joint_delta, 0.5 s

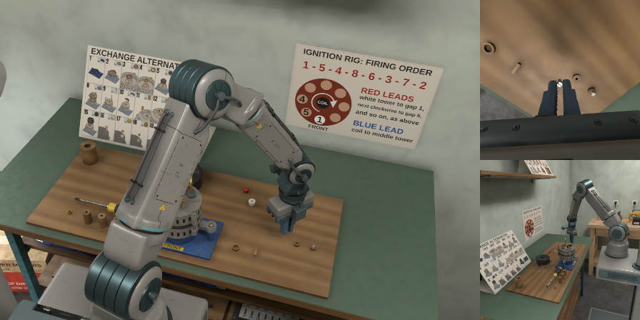R joints 12 38 -26 112 27 36 -102, 456 -252 83, 0 0 -100, 73 -69 0, 8. Torso joints 590. Base. Camera -416 -314 1087, 73 17 -67, 26 -96 4

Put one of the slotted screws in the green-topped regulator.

R359347487629404501493492 B500500500
